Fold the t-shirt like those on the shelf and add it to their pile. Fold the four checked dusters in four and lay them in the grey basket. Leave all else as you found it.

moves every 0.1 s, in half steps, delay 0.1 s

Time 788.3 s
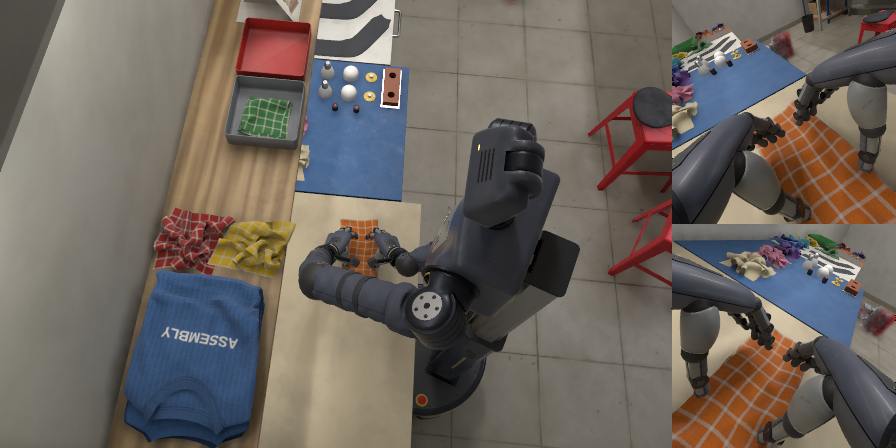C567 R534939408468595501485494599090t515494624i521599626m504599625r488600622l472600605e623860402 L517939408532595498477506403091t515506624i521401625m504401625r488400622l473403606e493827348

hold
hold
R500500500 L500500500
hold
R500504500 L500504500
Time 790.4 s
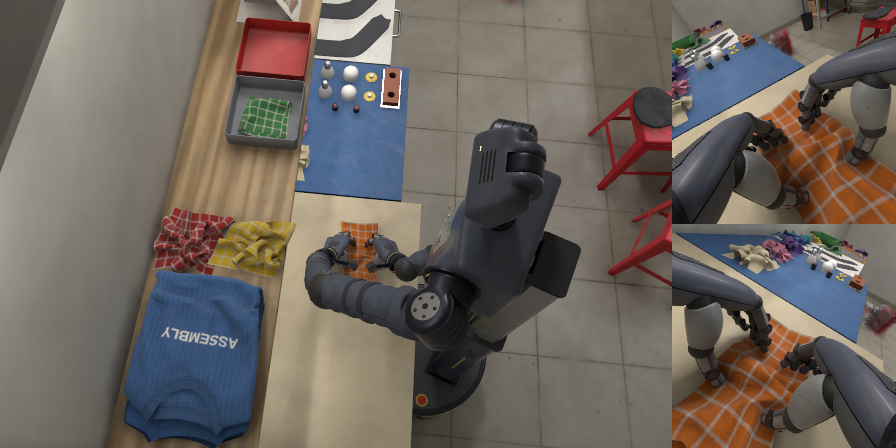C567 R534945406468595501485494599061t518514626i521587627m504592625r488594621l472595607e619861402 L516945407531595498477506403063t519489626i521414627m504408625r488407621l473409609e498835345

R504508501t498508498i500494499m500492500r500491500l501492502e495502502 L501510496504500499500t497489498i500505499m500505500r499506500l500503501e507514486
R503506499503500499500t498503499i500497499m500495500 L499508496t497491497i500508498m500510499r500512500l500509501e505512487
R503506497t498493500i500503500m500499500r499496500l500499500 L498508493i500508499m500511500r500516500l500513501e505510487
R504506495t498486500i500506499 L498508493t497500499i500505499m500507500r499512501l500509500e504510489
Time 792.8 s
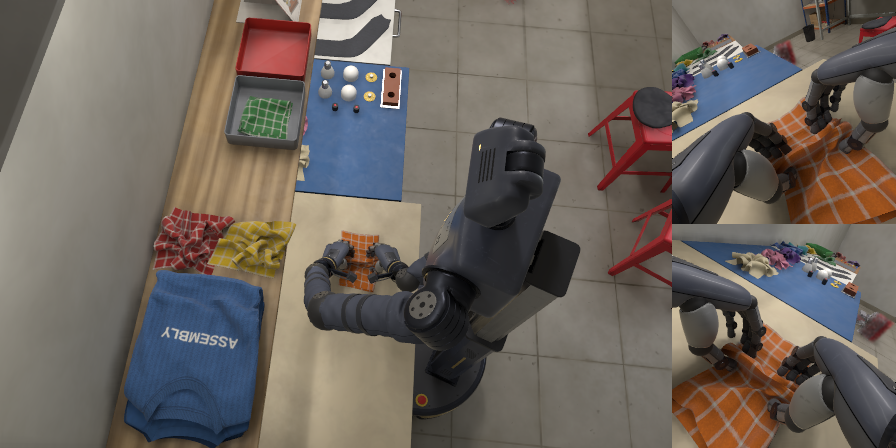C567 R534945401467594507485488598033t516525624i521573626m504573625r488574622l473576609e615862404 L516945402533594505476513404019t516465622i521433625m504430624r488421621l473432609e498840333

Rt499492501 Ll500501500
Rt498491501 Lt499506501
R503506499501500498500t498491501r500499500 Ll500502500
Rt499499500i500497499m500499500r500493501l500493500 Lr500501500l500501500
Rt499506499i500494499m500498500 Lt499507501i500499500r500504500l500497500
R501506496502500501500t500513497i500491498m500496499 L498506495500500500500i500500501m500501500r500509500l500496500
Rt501519495i500490498m500495499r500497499 Lt499507501r499510500l500496500
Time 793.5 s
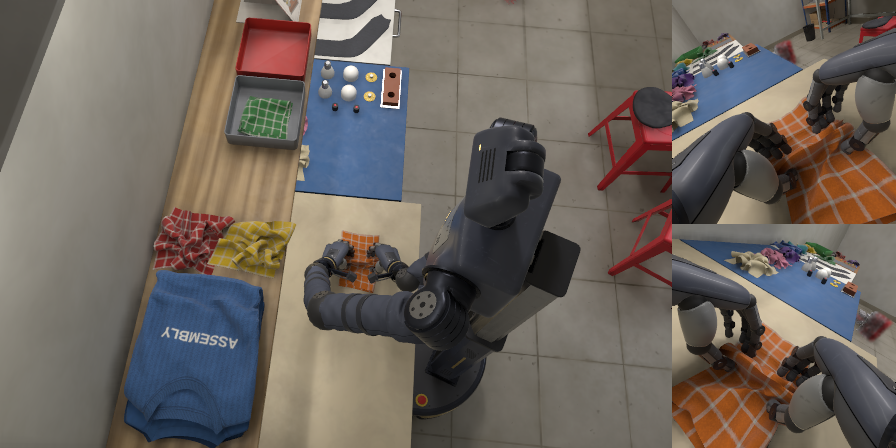C567 R535945401468594507485488598032t516524624i521570625m504573625r487571622l472571609e615862404 L515945402533594505477513404022t516467623i521432625m504430625r488421621l473434609e498840333

R501508496t501517496i500491498m500495499r500496499l500498500 L496506494500500500500t499503501i500501500r499506500l500502500
R501506496501500498500i500493499m500495499r500497499l500497500 Lt499493499i500506498m500503499r499510500l500504500
R504506495t500507498i500494499m500495499r500498500l500496500 L495508496500498500500t500485496i500509497m500505498
R504506495500500500500t500506498i500493498m500495499l500496500e496502507 Lt501483494i500509497m500505498
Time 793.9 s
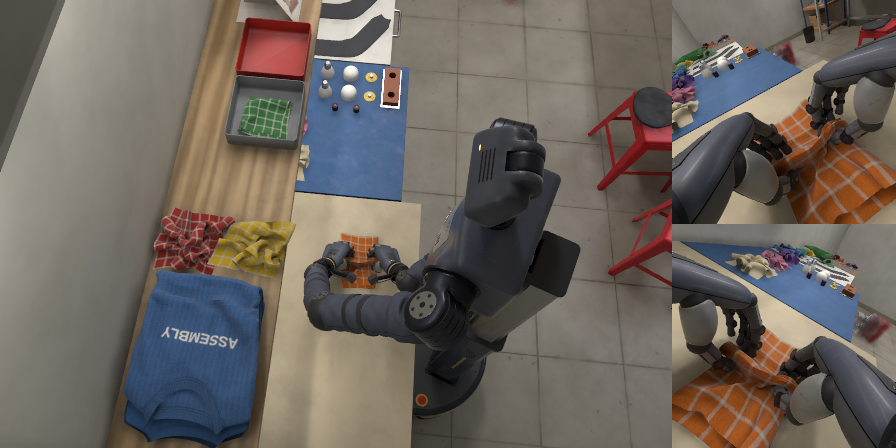C567 R535945400468594509485486598007t517542620i521561624m504567624r488569621l472568609e615862403 L515945402533594505476514404021t516468623i521433625m504432625r488429621l472433609e498840332

Rl500496500e495502509 L496508494500500500500i500507498m500504499r500503499l500502500
R503504497500500500500t501506498i499493498 L496508494500500500500t501493498m500503500l500502500
Rm500497499l500498500 L495506496500498500500t500495499r500502500
R503504497500502500500 L495506496i499505499m500502500r500501500l500502500
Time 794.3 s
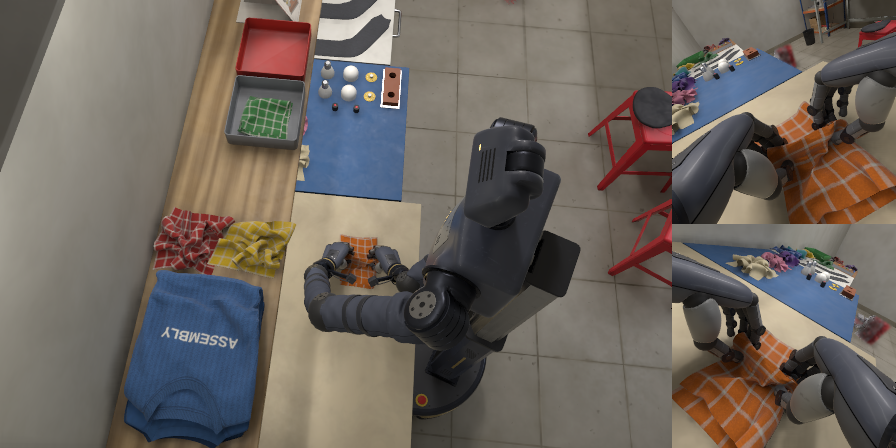C567 R535945400467594510485485598004t516543620i521560624m504564624r488568621l472563609e614862404 L516945402533594507476516404003t517456619i521440623m504437623r488433621l472435609e498841332

R503504497t501507498i500492498m500496500l500499500 Lt500494498i499506499m500503500l500502500
Rl500499500 Li499507499l500502500
Lt500493497m500504499l500502500
Rt501508497i500491497m500496499r500498500l500498500 Li500508498m500504499l500502500
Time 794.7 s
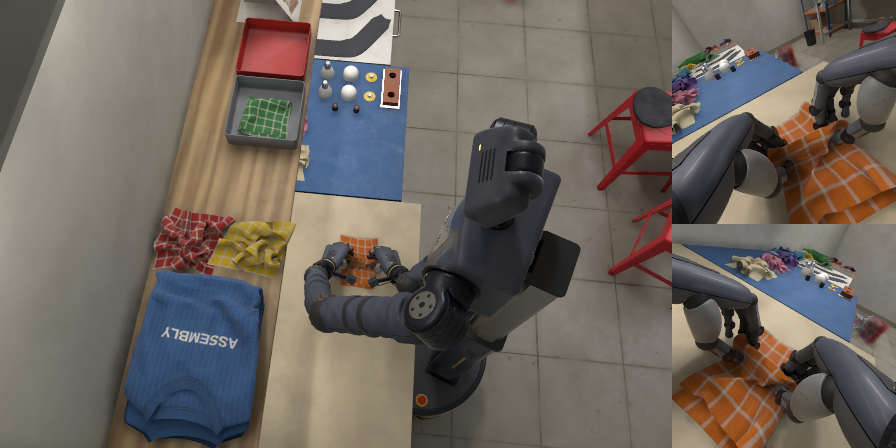C567 R535945400467594510486484598003t516543621i521560624m504563624r488568621l472561609e613862403 L515945402533594508476516404002t517456620i520440624m504438624r489433621l472438609e499841331

Rt501509497m500495499 Lt501492497m500504499
Lm500504499
Rl500499500 Lt500491497l500501500
Rt501509496i499490497r500498500l500499500 Lm500505499
Ll500501500
Lt500491496i499509497
Rm500495499 Ll500501500
R503504499t501510496r499498500l500499500 L495504496
R503500499 L495500496i500509497
R504496499i499489496 L497496497
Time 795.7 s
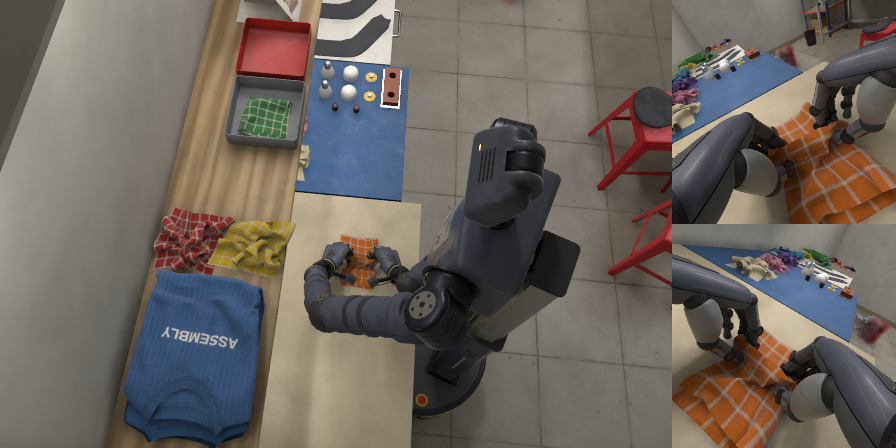C567 R535945400467594510486484598002t516543621i521560625m504561625r488566621l472559609e613862403 L515945402534594507476516404001t517455621i520440625m504439625r488434621l472441609e498841331

R504492499501500498500r500498499 L496492499t501490496
R503488499i499489497r500498499 L497486501
R502482501t501510496 L497480501
R501476503498498499500 L497474501i499510497m500505498l500501500
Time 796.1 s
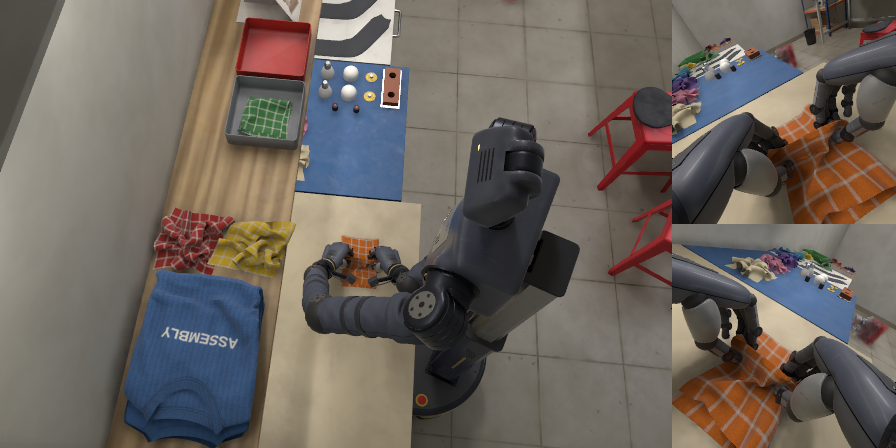C567 R535943399467594510486484598001t516544621i521560625m504559625r487564621l472558609e615862403 L515944402533594507477515404000t517455621i521440625m504440625r488434621l472441609e496839330

R501472503496498499500t501511496i500489496m500496499l500499500 L497470501497498501500
R501470504496498499500 L497468501497498503500
R501470504499496497500t501512495i500488496 L497468501497498503500
R501472503499496497500i499488496m500496498l500499500 L497472501
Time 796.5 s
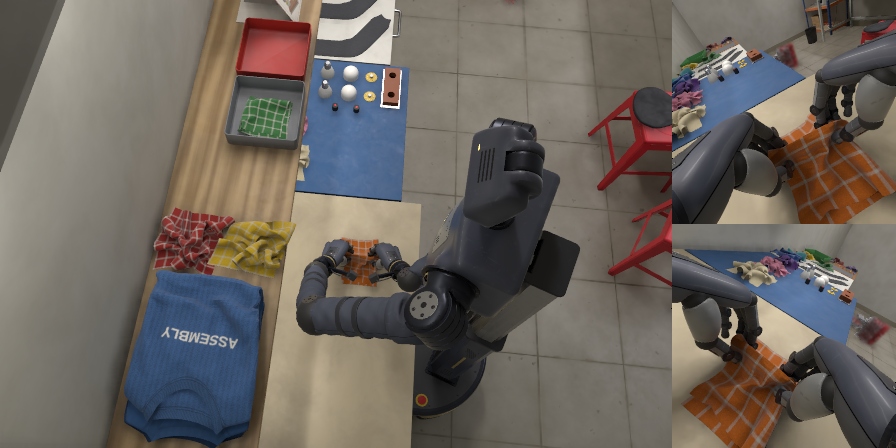C567 R535937400468594508484486598001t516543621i521559625m504559625r487563621l472557609e619861405 L515938402532594506477514404000t517456621i520440625m504440625r488434621l472442609e491834328

R501478503 L497478501497498501500
R501486503498500499500t501513495 L497484501
hold
Rl501499500
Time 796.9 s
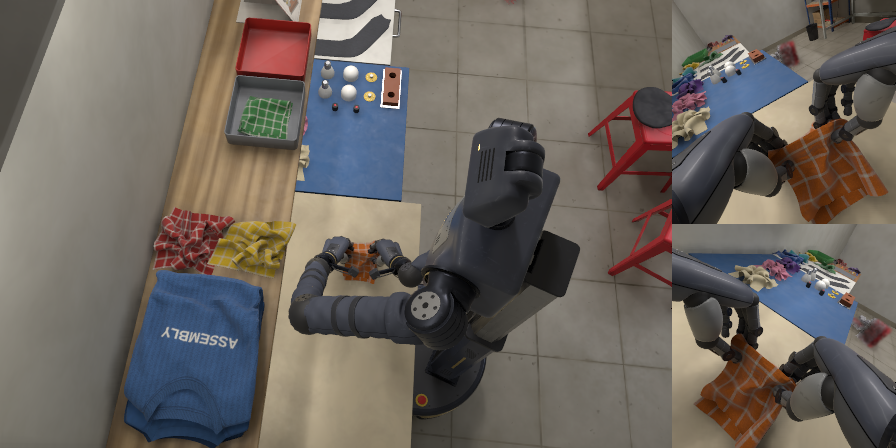C567 R535932400469595506482488598001t516543622i521559626m504559625r487563621l472556609e622861406 L515933402531595505478512403000t517456621i520440625m504440625r488434621l472442609e487829328

R501500498i499487495m501496498
hold
R502494501500496500500 L497492501500498500500
R504484506500492500500m500495498 L501482503499496502500
R507472511499490497500 L504472501499492502500
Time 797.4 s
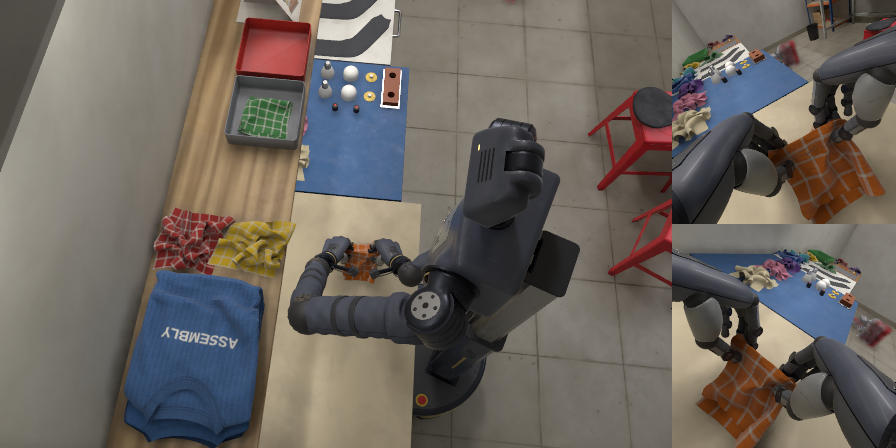C567 R535932400469595506481488597000t516544622i521559626m505559625r487563621l473555609e622861406 L515932402531595505479512403000t517456621i520440625m504440625r488434621l472442609e487829327

R506464513499486497500e524496534 L504464501499490502500
R506462515499484497500 L503460503499490502500
R506464515499482497500 L502462505499490502500
R504466518499480497500 L502466507499488502500
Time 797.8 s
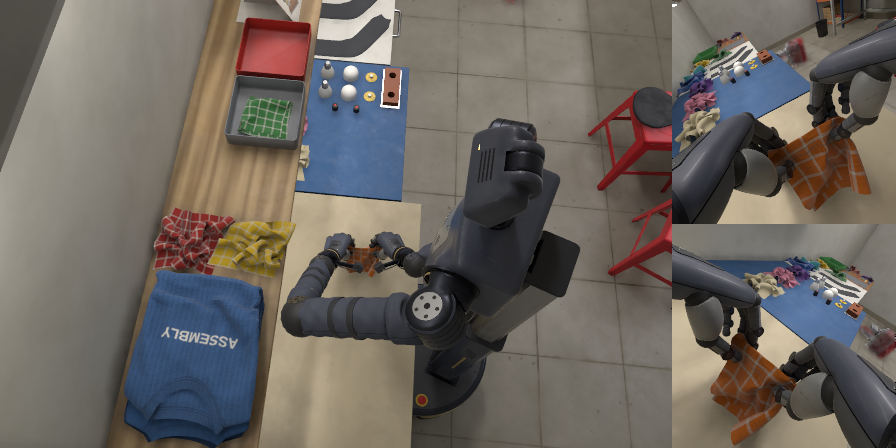C567 R536924403470595502471489595000t516543622i521559626m504558625r487563621l473555609e627860413 L516925402530595506485511402000t517456621i520440625m504440625r488434621l472442609e483824325

R502468524501480498500 L503468510499486504500
R502470532501478498500 L502468513499484504500
R502472539501474498500 L502468518497482501500
R500472542501472498500 L503470522497482501500t501489495
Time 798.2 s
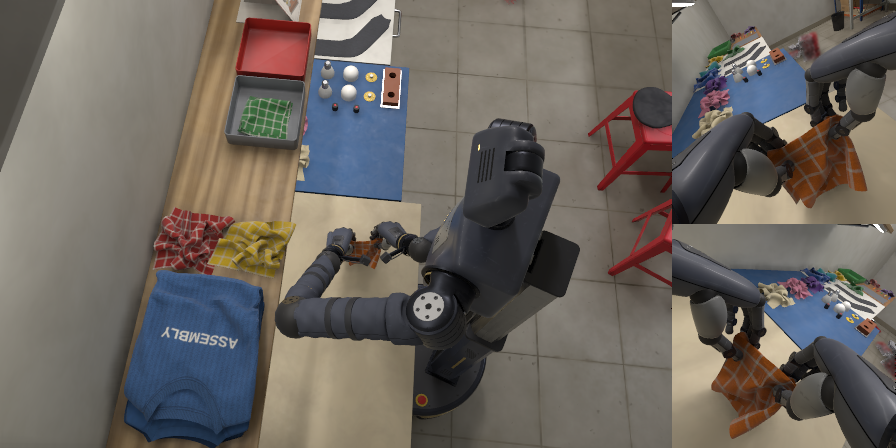C567 R537917408472596497457490590000t516543622i521559626m504558625r487563621l473555609e632858422 L517918405527596508495510401000t517456621i520440625m504440625r488434621l472442609e480819323

R502472545499472497500e511478584 L504470525499482502500
R500472542501472498500 L504472525499480502500
R499474540501472498500 L505476523499482502500
R501480534501478498500 L506478521499486502500
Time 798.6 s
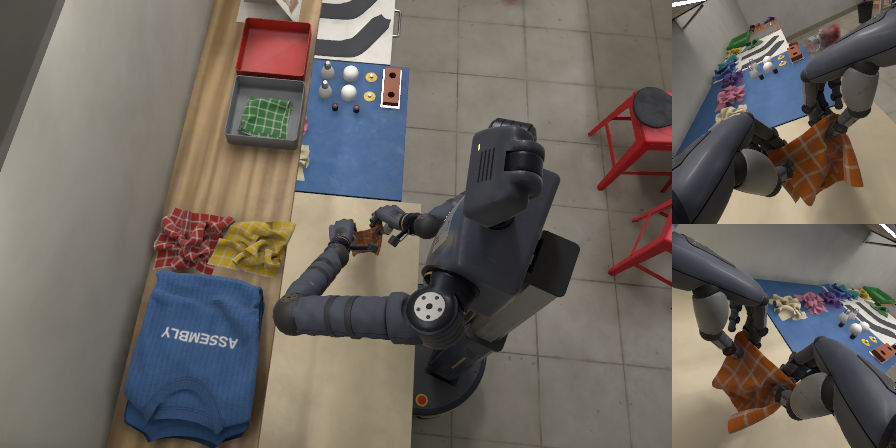C567 R537911417475596491438491578000t517543622i521559626m504558625r487563621l473555609e635853439 L518911410525596511509509401000t517456621i520440625m504440625r488434621l472442609e479818324

R501484528501482498500 L506484515499488502500
R500490519500488500500 L503490510499492502500
R499496510
hold
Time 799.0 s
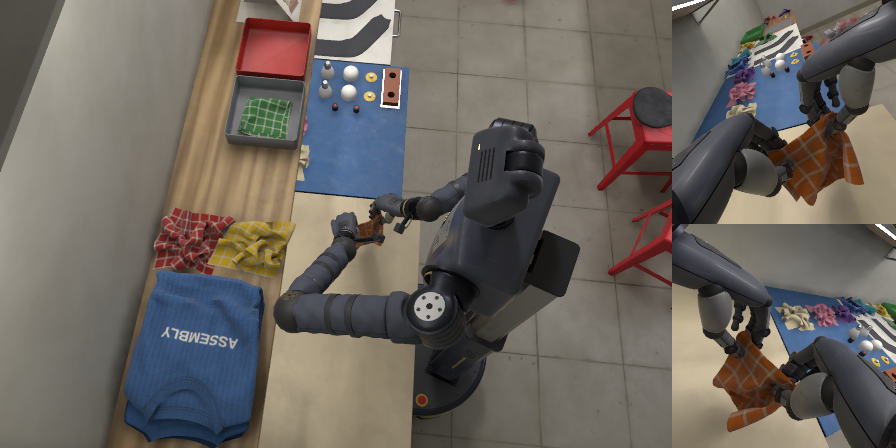C567 R537907422477597488428491569000t517543622i521559626m504558625r487563621l473555609e636849450 L519908414522597513518509402000t516456621i520440625m504440625r488434621l472442609e480818326

L499500497500500500500
hold
hold
L500500500
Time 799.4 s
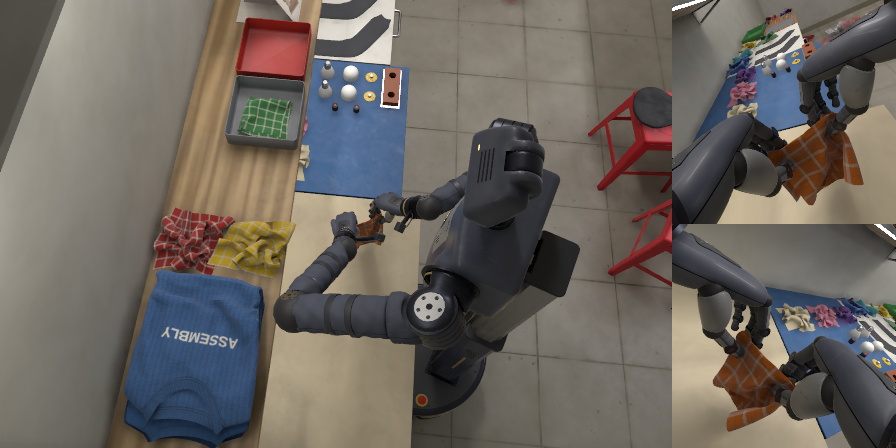C567 R537907423477597488428491568000t517543622i521559626m504558625r487563621l473555609e636848450 L519907414522597513518509402000t516456621i520440625m504440625r488434621l472442609e480818326

hold
hold
hold
hold
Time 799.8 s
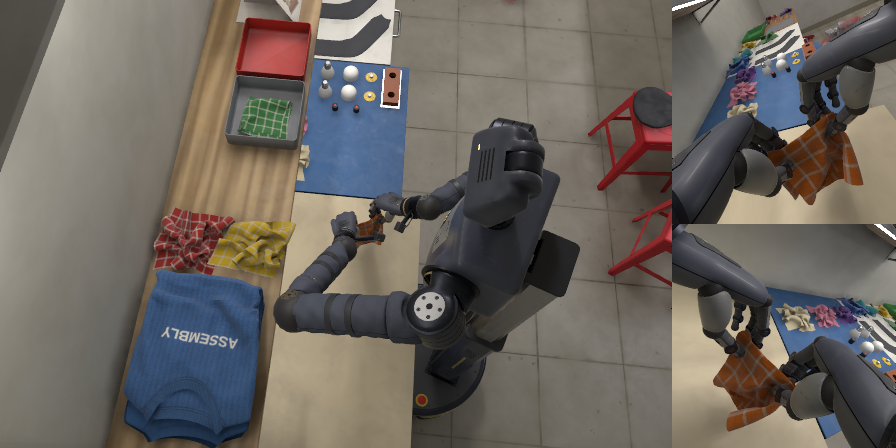C567 R537907423477597488428491568000t517543622i521559626m504558625r487563621l473555609e636848450 L519907414522597513518509402000t516456621i520440625m504440625r488434621l472442609e480818326

hold
hold
hold
hold
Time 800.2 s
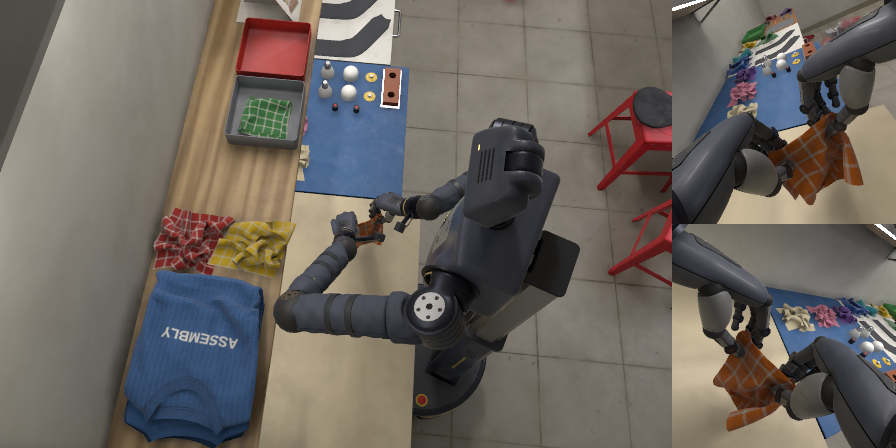C567 R537907423477597488428491568000t517543622i521559626m504558625r487563621l473555609e636848450 L519907414522597513518509402000t516456621i520440625m504440625r488434621l472442609e480818326

hold
hold
R498490512501494498500 L498490506500496500500
R496478524501488498500 L497478514500490500500
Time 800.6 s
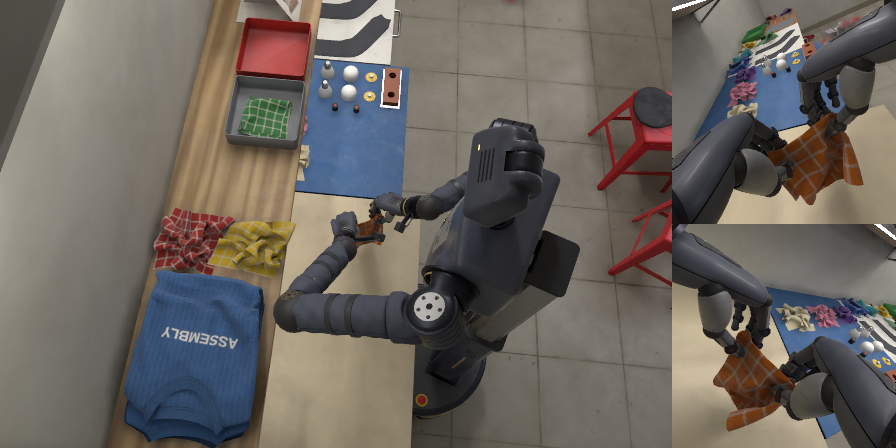C567 R537907423477597488428491568000t517543622i521559626m504558625r487563621l473555609e636848450 L519907414522597513518509402000t516456621i520440625m504440625r488434621l472442609e480818326

R493470533500484500500 L497470520500486500500
R493468540500482500500 L499468523499482502500
R491466544502480501500 L499464527499480502500
R489462545502478501500 L499460527500480500500e499490521
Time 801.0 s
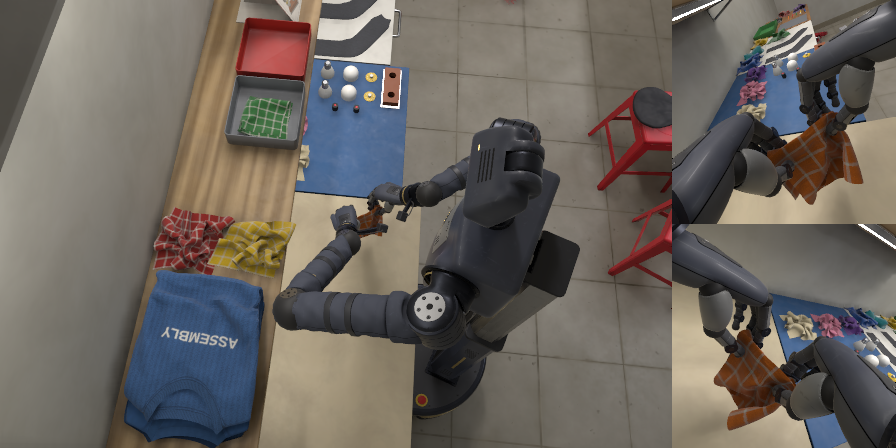C567 R536901429479597485420492560000t517543622i521559626m504558625r487563621l473555609e635842460 L519901418521597515528509404000t516455621i520440625m504440625r488434621l472442609e479817327

R488458547500476500500 L497456528500480500500
R487454551501474498500 L498456531499478502500
R486454552501474498500 L499456534499478502500
R487452551500474500500 L500454532500478500500
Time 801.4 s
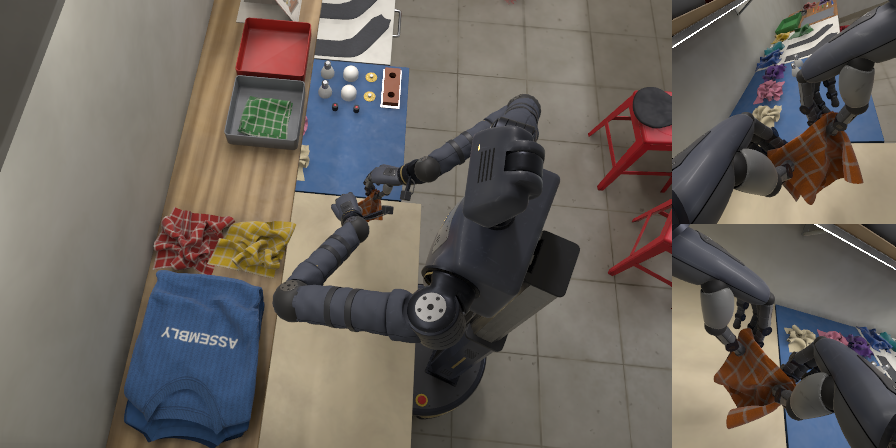C567 R533892438482597483411491544000t517543622i521559626m504558625r487563621l473555609e633830475 L518892425518597518543509410000t516455621i520440625m504440625r488434621l472442609e479815332

R485450550502476501500 L498450531500478500500e504486533
R484450547502476501500 L500450532499478502500e504482537
R486450546500476500500 L499450529499480502500e505484535
R486450546500478500500 L499450527500480500500e505484534
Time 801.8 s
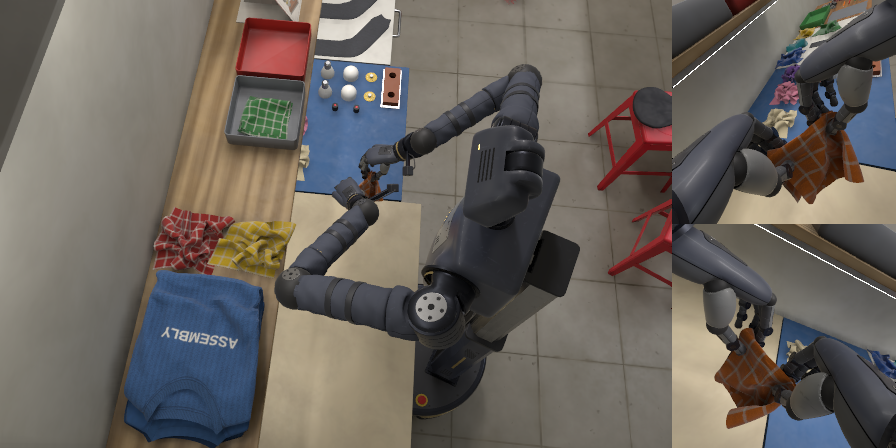C567 R530882448486597480404491526000t517543622i521559626m504558625r487563621l473555609e630814487 L518882432514597520557509419000t516455621i520440625m504440625r488434621l472442609e480812339

R486450542500482500500 L499450527500482500500
R485450537502484501500 L499452523499486502500
R486452533503484499500 L497452520497486501500
R487450532503486499500 L497450520498488499500
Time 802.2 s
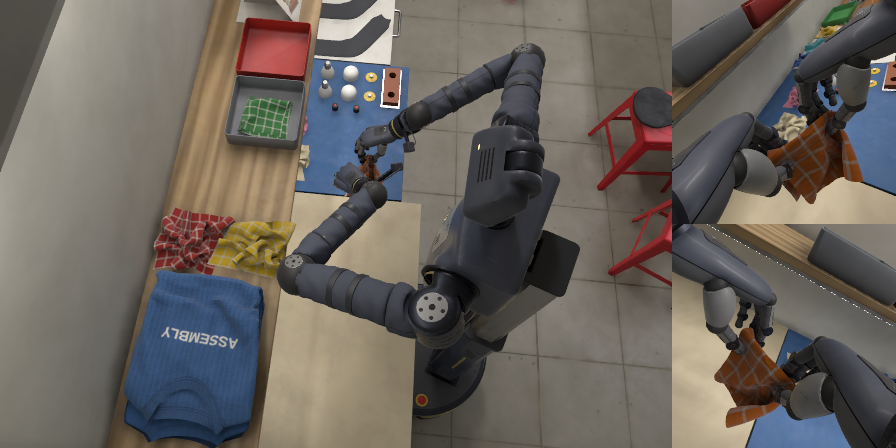C567 R528871456489597478401491511000t517543622i521559626m504558625r487563621l473555609e628801492 L518871438511597522568509427000t516455621i520440625m504440625r488434621l472442609e482809346

R488448530500486500500 L497450520500488500500e504474527
R488446530500486500500 L497448520499488502500e504470527
R488444530502488501500 L497446520499490502500e504472525
R490444528502488501500 L500446519500490500500e506472525
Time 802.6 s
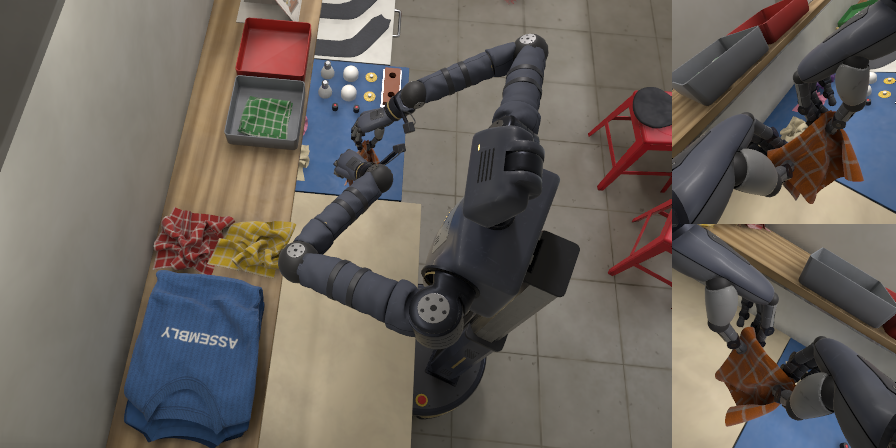C567 R525860461492597477400492500000t517543622i521559626m504558625r487563621l473555609e628794493 L517860443508597522574509434000t516455621i520440625m504440625r488434621l472442609e483803352

R488444528502488501500 L498446518500490500500e507482522
R488442528502488501500 L498444518499490502500e511500518
R487442525500490500500 L497444516497490501500e511500518
R487442525500490500500 L497444516498492499500e509482522
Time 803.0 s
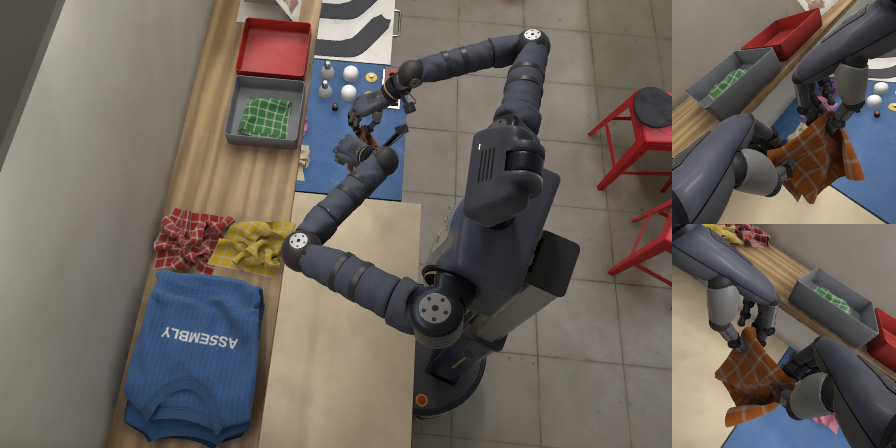C567 R523848467494597478401491490000t518543622i521559626m504558625r487563621l473555609e628791494 L517847447506597523579509440000t516455621i520440625m504440625r488434621l472442609e484800356

R488444523502490501500 L495444515500492500500e504470518
R488444521502490501500 L495446513500492500500e506460521
R487444519500492500500 L494448513500492500500e504456518
R485446518500494500500 L494448511499494502500
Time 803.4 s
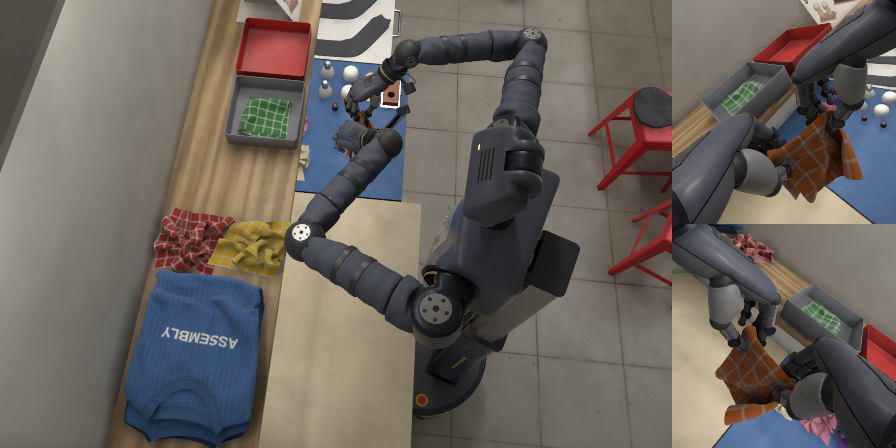C567 R521836471495597478402491482000t518543622i521559626m504558625r487563621l473555609e626791494 L516835451505597522583509445000t516455621i520440625m504440625r488434621l472442609e486794361

R486448516502494501500 L493450508499494502500
R485450514502494501500 L489452507500494500500e503456510
R483450513500496500500 L487452506500496500500e499442504
R481450513500496500500 L485452506500496500500
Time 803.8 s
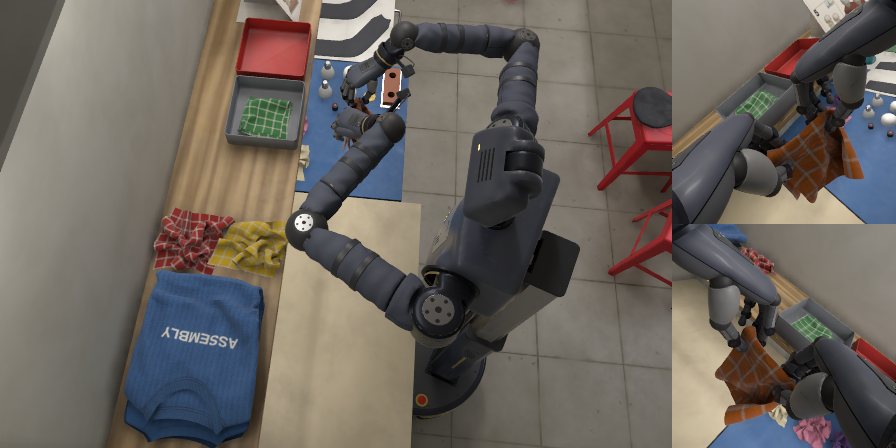C567 R518825473496597478403491477000t518543622i521559626m504557625r487563621l473555609e621793495 L514824453503597522586509449000t516455621i520440625m504441625r488434621l472442609e487786364

R477450511 L482452504500496500500e499438496
R475450511502498501500 L479452506500496500500e503428497
R475454511500498500500 L477454505500496500500e501446492
R476458509500498500500 L482460502e504456495
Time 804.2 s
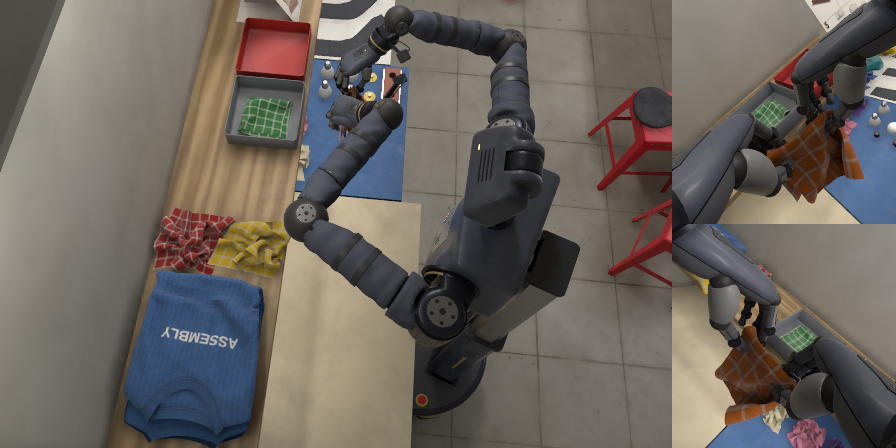C567 R514814475497597478404491474000t518543622i521560626m504557624r487563621l473555609e613795497 L511814455502597523587509452000t516455621i520440625m504441625r488434621l472442609e487773364

R480464508 L484466503500498500500e503462492
R485472507501498498500 L487474502500498500500e504470495
R492484506 L494486500e501482496
L496496499
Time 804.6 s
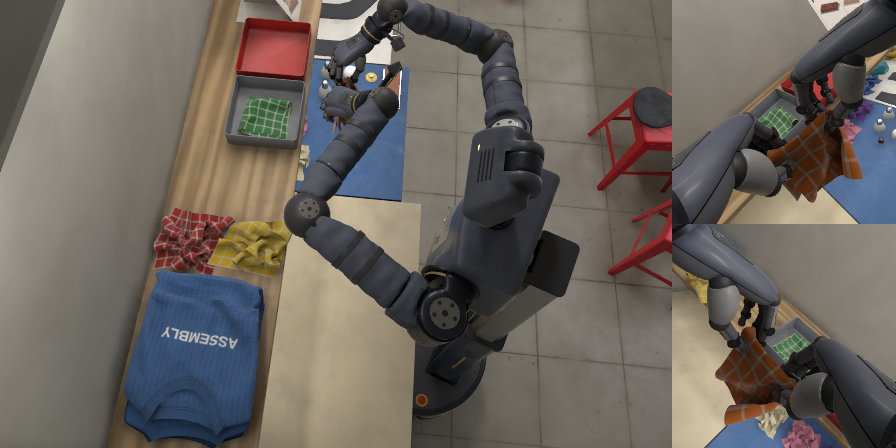C567 R510807476498597477405491471000t518543622i521559626m504557625r487563621l473555609e605796497 L507807456502597523588509454000t516455621i520440625m504441625r488434621l472442609e488765363

hold
hold
hold
hold
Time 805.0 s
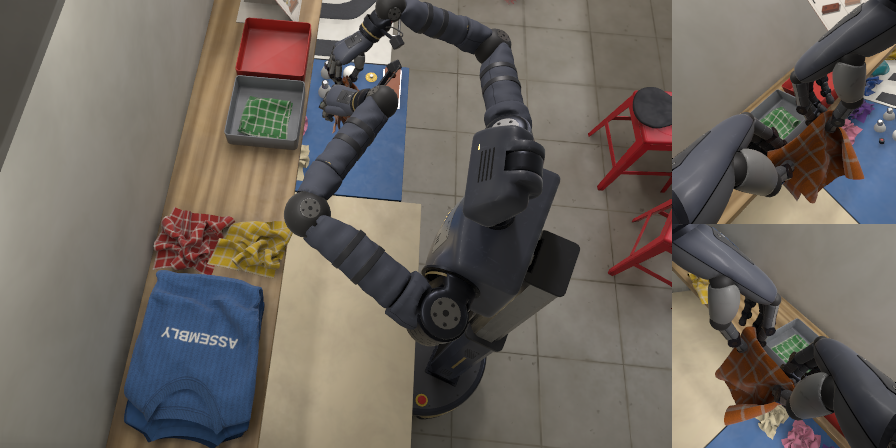C567 R510806476498597477405492471000t518543622i521560626m504557624r487563621l473555609e604795497 L507806456502597523588509454000t516455621i520440625m504441625r488434621l472442609e488764362

hold
B505500500
B516500500
B527500500
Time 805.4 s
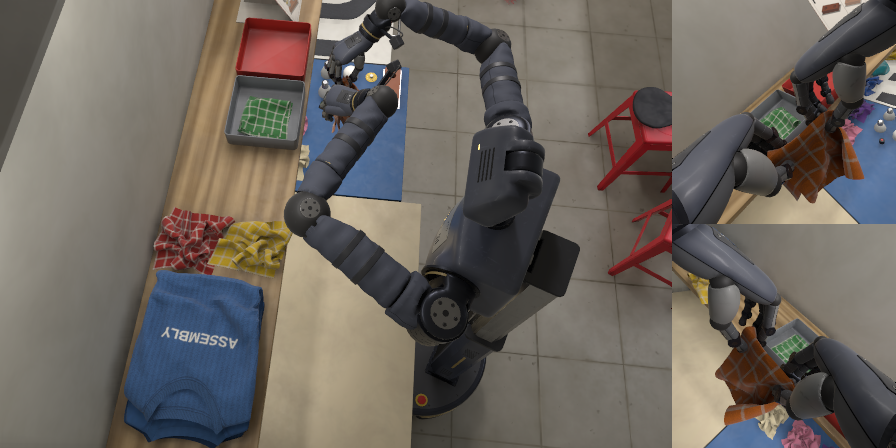C567 R509806476498597477405491471000t518543622i521560626m504557624r487563621l473555609e604795498 L507806456502597523588509454000t516455621i520440625m504441625r488434621l472442609e487764363

R487504508500502500500 B530500499
B522500498
hold
L515494493
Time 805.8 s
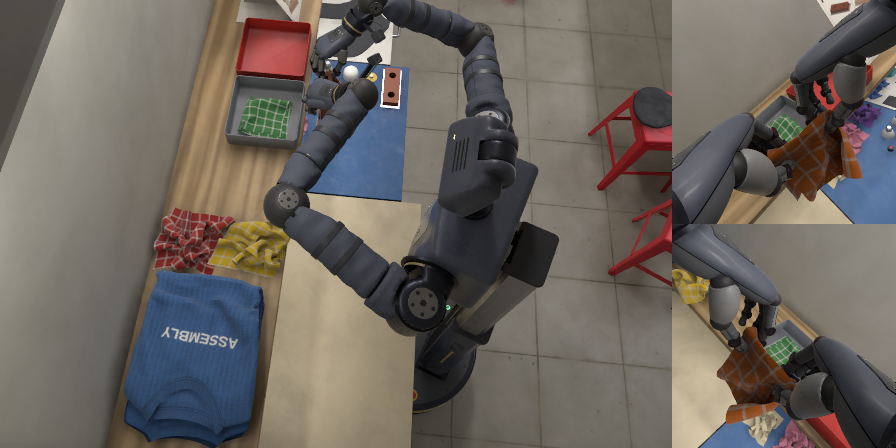C567 R497807482498597477405492471000t518543622i521560626m504557624r487563621l473555609e594795502 L494807461503597522588508454000t516455621i520440625m504441625r488434621l472442609e477764367

hold
hold
R510494497
hold
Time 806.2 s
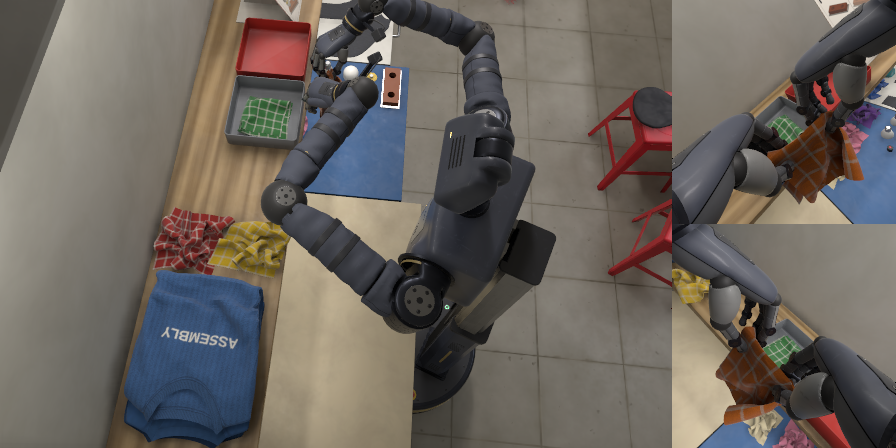C567 R501806481498597477405491471000t518543622i521559626m504557624r487563621l473555609e595795502 L498806461502597523588509453000t516455621i520440625m504441625r488434621l472442609e477764368

hold
hold
hold
hold
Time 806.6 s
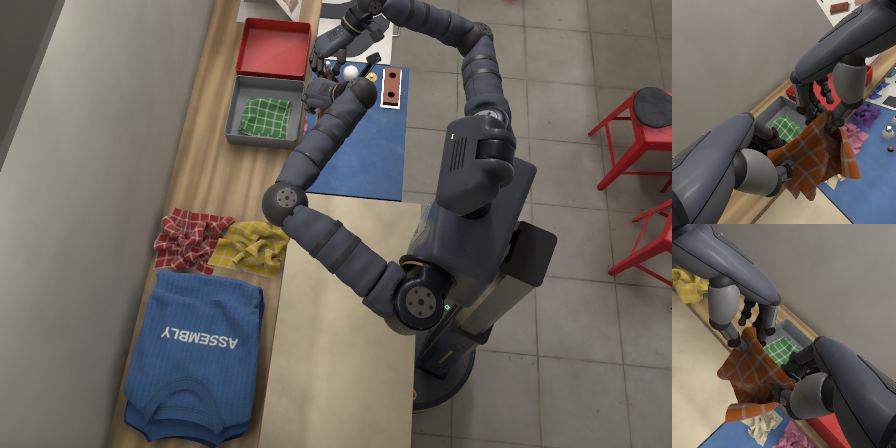C567 R498807482498597477405492471000t518543622i521559626m504557624r487563621l473555609e594795502 L495807461502597522588508454000t516455621i520440625m504441625r488434621l472442609e477764368

R513494492
R504498495500500500500
hold
R489502507
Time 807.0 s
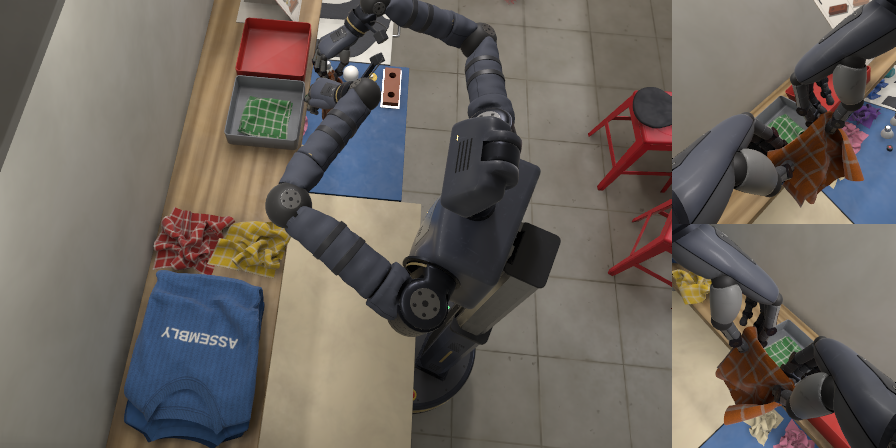C567 R500806480498597477405491471000t518543622i521559626m504557624r487563621l473555609e594795502 L498806460502597523588509454000t516455621i520440625m504441625r488434621l472442609e477764368

hold
hold
hold
hold
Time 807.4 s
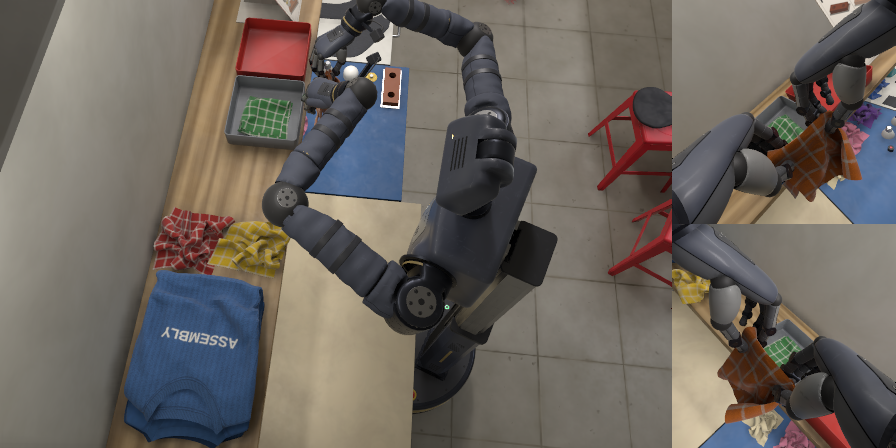C567 R499807481498597477405491471000t518543622i521559626m504557624r487563621l473555609e594795502 L496806461502597522588509454000t516455621i520440625m504441625r488434621l472442609e477764367

hold
hold
hold
hold
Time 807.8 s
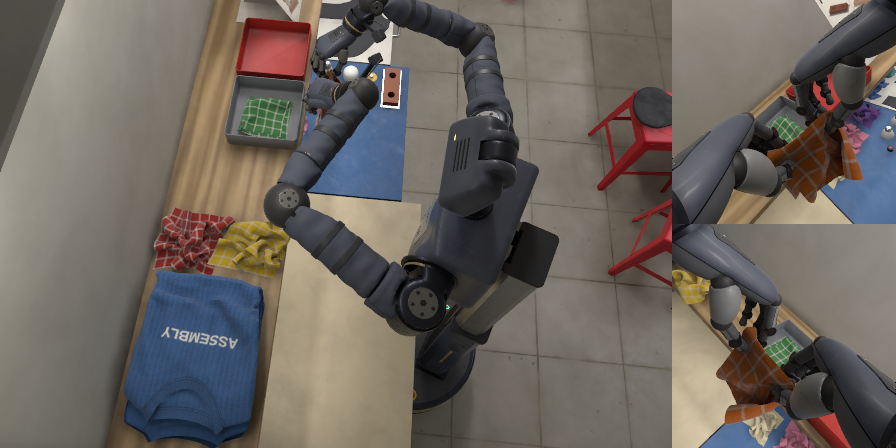C567 R499806481498597477405491471000t518543622i521559626m504557624r487563621l473555609e594795502 L496806461502597523588509454000t516455621i520440625m504441625r488434621l472442609e477764367

hold
hold
hold
hold
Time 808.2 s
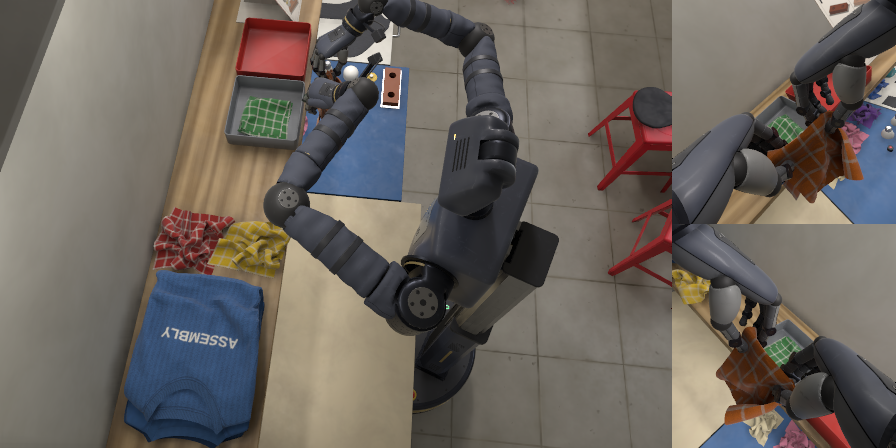C567 R499806481498597477405491471000t518543622i521559626m504557624r487563621l473555609e594795502 L496806461502597523588509454000t516455621i520440625m504441625r488434621l472442609e477764367

hold
L500500500
hold
hold
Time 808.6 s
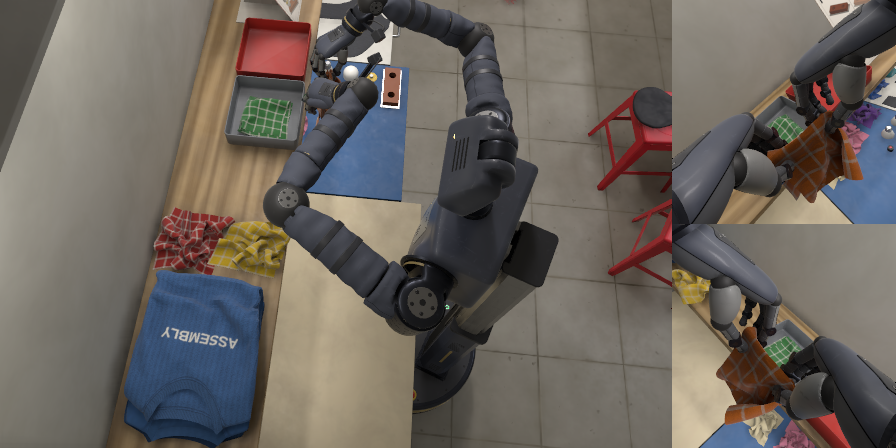C567 R499806481498597477405491471000t518543622i521559626m504557624r487563621l473555609e594795502 L496806461502597522588509454000t516455621i520440625m504441625r488434621l472442609e477764367

hold
hold
hold
hold
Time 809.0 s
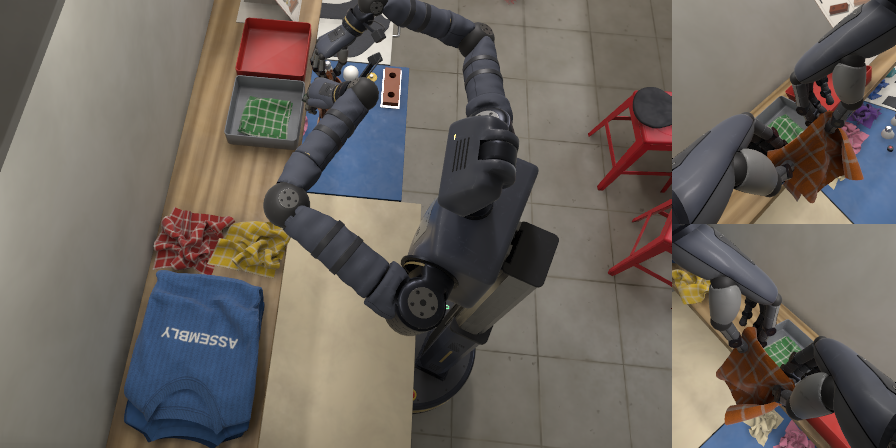C567 R499806481498597477405491471000t518543622i521559626m504557624r487563621l473555609e594795502 L496806461502597523588509454000t516455621i520440625m504441625r488434621l472442609e477764368

hold
hold
hold
R487500502 L488502498
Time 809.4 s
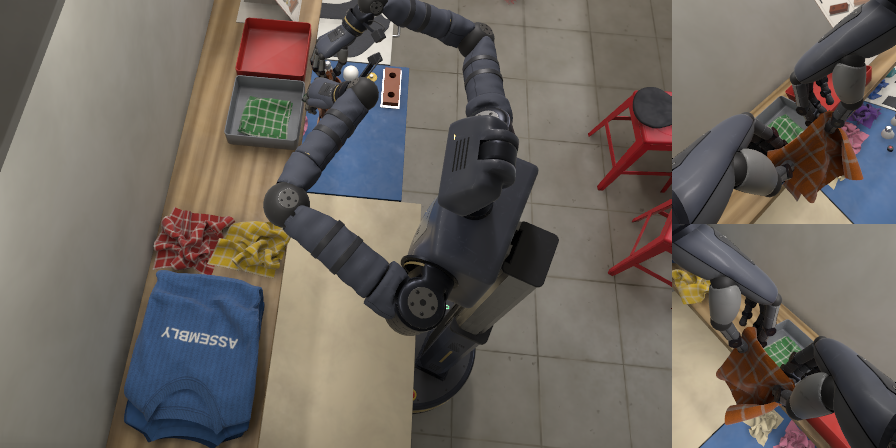C567 R499806481498597477405491471000t518543622i521559626m504557624r487563621l473555609e594795502 L496806461502597523588509454000t516455621i520440625m504441625r488434621l472442609e477764368

R473502504 L475504500
R463504504 L464506500
R456506504502502501500 L456506500
R454506505 L453506501
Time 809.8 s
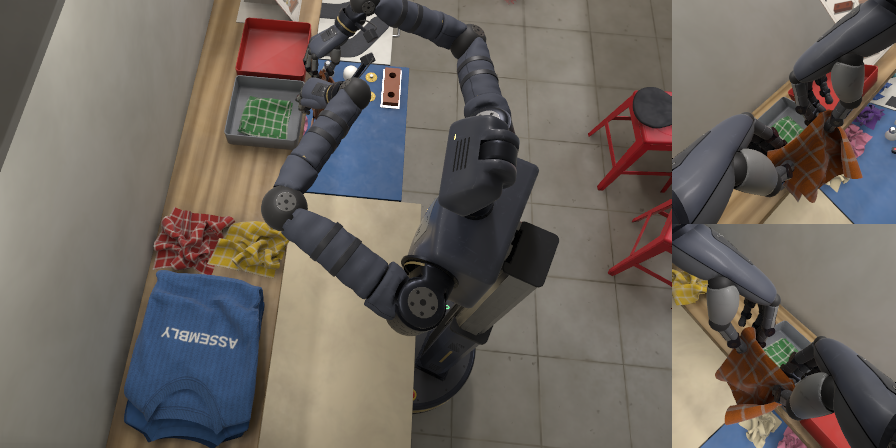C567 R493807481498597477405491471000t518543622i521559626m504557624r487563621l473555609e589797502 L491807461502597522588509454000t516455621i520440625m504441625r488434621l472442609e476765366

R452504505 L453508501
R452506505 L453508501
R454506505 L453508503
R456508506 L455510502e493502489
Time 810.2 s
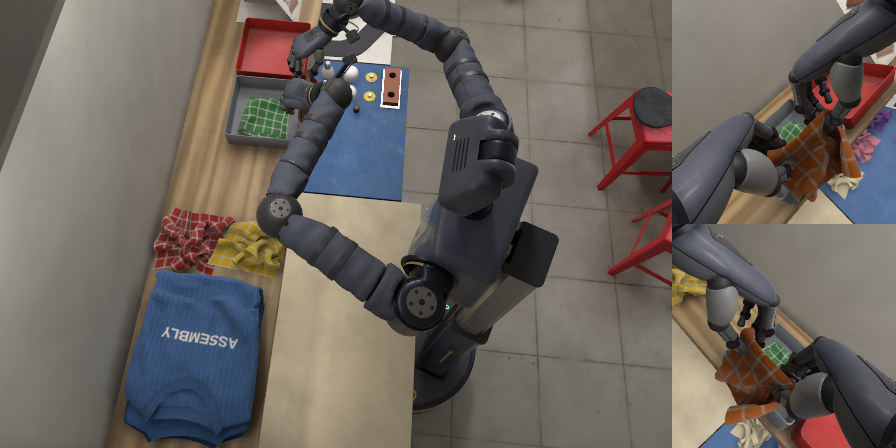C567 R483809482498597477405491472000t518543622i521559626m504557624r487563621l473555609e579798501 L481808462502597522588509454000t516455621i520440625m504441625r488434621l472442609e474767363

R460508505 L457510502
R465510505 L461510502
R469512504 L468512502
R471514505 L470514502
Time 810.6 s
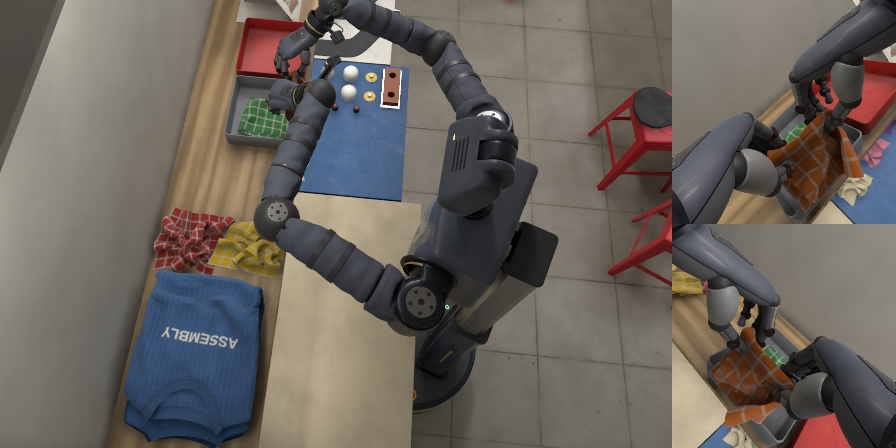C567 R474811483498597477405491472000t518543622i521559626m504557624r487563621l473555609e570799499 L472811463502597522588509454000t516455621i520440625m504441625r488434621l472442609e472769362

R470514507 L470516502
R471516505503500499500 L470518502498500499500
R472518503 L470520500499500497500
R473518504501502498500 L472520501
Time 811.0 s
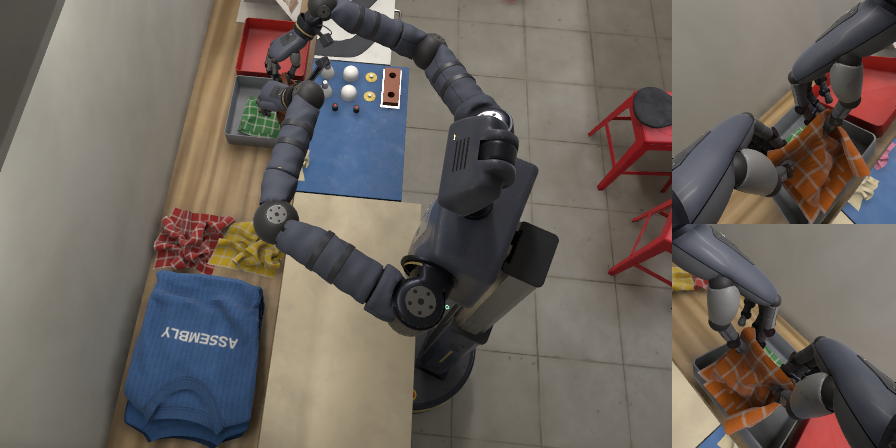C567 R468814484499598478405492471000t518543622i521559626m504557624r487563621l473555609e564800497 L466814464503598522588508453000t516455621i520440625m504441625r488434621l472442609e472771361

R475518504501502498500 L472518501499500497500
R475516504501500498500 L477518500
R477516505503500497500 L477520500
R477516505 L474518502499498497500
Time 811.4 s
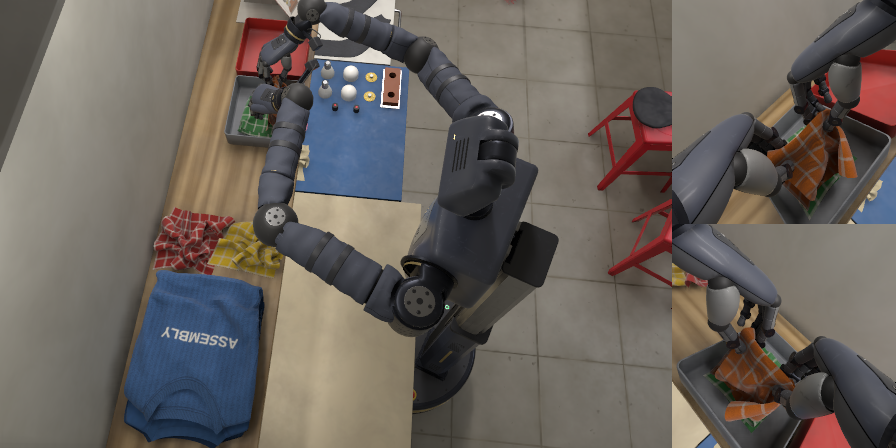C567 R462818484500598478404494472000t518543622i521559626m504557624r487563621l473555609e559800494 L460818464504598521588506453000t516455621i520440625m504441625r488434621l472442609e471774361

R475518504501500496500 L474518502
R475518504501500496500 L475520500499500497500
R475518504501500496500 L475520500498500495500
R476516502501502496500 L475518500498500495500
